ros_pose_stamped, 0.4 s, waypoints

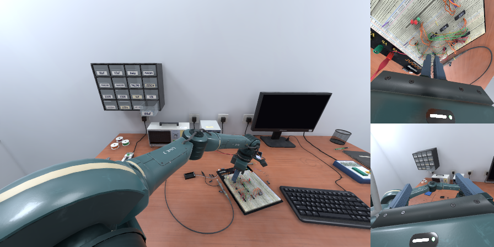R 318 -62 591, 25 97 -7, 97 -25 -1, 110. L 580 217 45, -21 8 -98, -96 -23 18, 8. Camera 93 67 561, 62 65 -43, 72 -69 0
right_pose: {position: {x: 0.3179, y: -0.0621, z: 0.5911}, orientation: {x: -0.579, y: -0.446, z: -0.537, w: 0.421}}
right_gripper: {position: 0.1100}
left_pose: {position: {x: 0.5800, y: 0.2173, z: 0.0448}, orientation: {x: 0.778, y: -0.619, z: -0.106, w: 0.034}}
left_gripper: {position: 0.0080}

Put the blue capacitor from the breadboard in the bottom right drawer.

left_pose: {position: {x: 0.5775, y: 0.2163, z: 0.0395}, orientation: {x: 0.778, y: -0.619, z: -0.106, w: 0.034}}
left_gripper: {position: 0.0090}
